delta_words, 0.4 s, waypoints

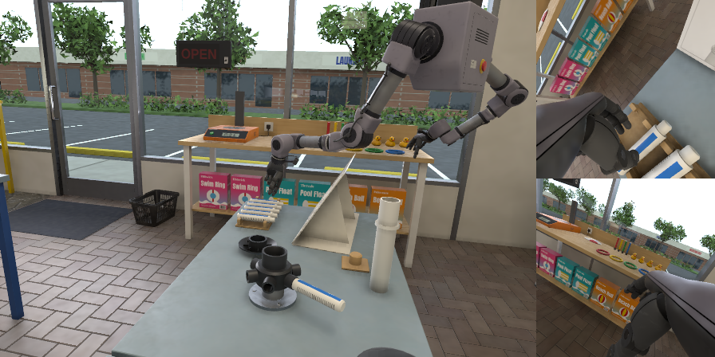R 800 284 1839, -26 93 28, 9 -26 96, 96, tips 15 -12 123, 26 105 124, 5 106 125, -16 106 122, -40 102 103. L 30 419 1420, -35 88 -32, -18 -39 -90, 34, tips 15 -22 124, 23 -71 125, 5 -72 125, -11 -40 66, -27 -38 59. Base. Camera 497, 1 25 97, 100 -4 0

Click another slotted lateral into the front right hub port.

R right 0 L left 12 down 29 near 12 tipaway 0t500500500i500500500m500499500r500500500l500499500 B500500500
